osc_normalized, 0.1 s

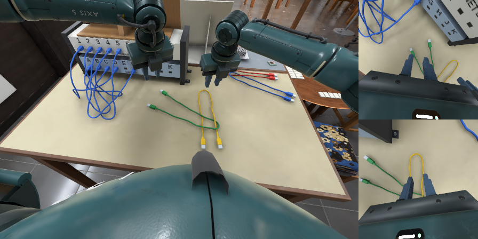R 568 -45 102, 23 7 -97, 34 -94 1, 26. L 507 157 161, 30 18 -94, 54 -84 0, 26. Base. Head 8 52. Camera 104 10 463, 61 9 -79, 14 -99 0

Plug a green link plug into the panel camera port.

[0.034, 0.003, -0.009, 0.008, -0.017, 0.195, 0.53, -0.048, -0.131, -0.046, -0.040, 0.041, 0.144, 0.53, 0.000, 0.000, 0.000, 0.000, 0.000]
